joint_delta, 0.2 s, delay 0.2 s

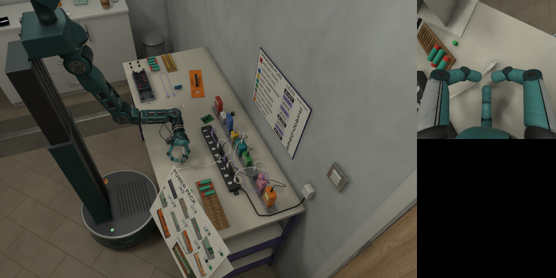R joints 10 12 71 -80 -82 -100, 401 -261 36, -20 -63 -75, -17 78 -60, 24, tips 0 -19 137, 16 9 136, -20 11 138. Torso joints 765. Base. Camera 221 -1145 1298, 22 60 -77, 94 -34 1

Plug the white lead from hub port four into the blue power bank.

R483500529504477474498t500500500i500500500m504498498 B500500500
